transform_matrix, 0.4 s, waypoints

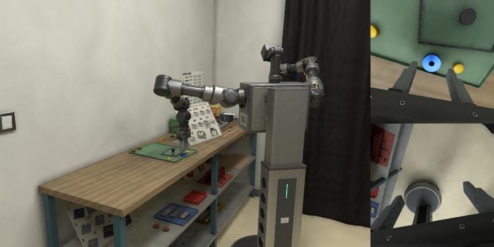R 568 -274 256, 0 0 -100, 0 -100 0, 110. L 261 492 54, 0 0 -100, 81 -58 0, 55. Base. Camera -1605 785 612, 97 -16 -20, -16 -99 0
right matrix: 1.000 0.000 -0.001 0.568 0.000 -1.000 0.000 -0.274 -0.001 0.000 -1.000 0.256; gripper: 0.110
left matrix: 0.584 0.812 0.001 0.261 0.812 -0.584 0.001 0.492 0.002 0.000 -1.000 0.054; gripper: 0.055
base: 0.000 0.000 0.000

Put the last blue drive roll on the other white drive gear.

right matrix: 1.000 0.000 -0.001 0.568 0.000 -1.000 0.000 -0.273 -0.001 0.000 -1.000 0.256
left matrix: 0.577 0.817 0.001 0.260 0.817 -0.577 0.001 0.493 0.002 0.000 -1.000 0.018
